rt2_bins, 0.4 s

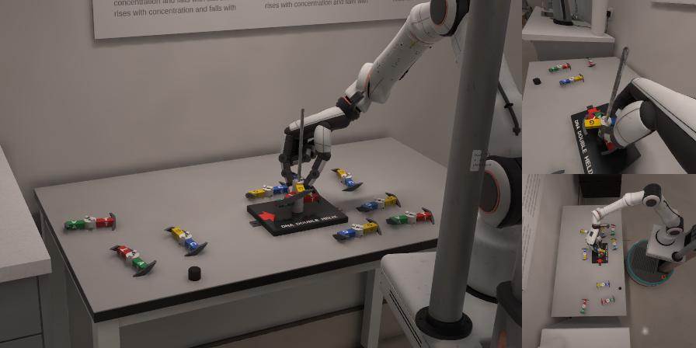R 595 256 95, -36 21 -91, 48 88 2, 9, tips 22 45 176, 22 87 178, 10 64 89, -14 61 79, -31 60 72. Camera -1015 623 794, 91 -16 -38, -16 -99 3

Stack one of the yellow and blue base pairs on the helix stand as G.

0 128 128 133 128 128 128 232 127 117 131 127 139 131 128 128 128 128 128 128 128 128 128
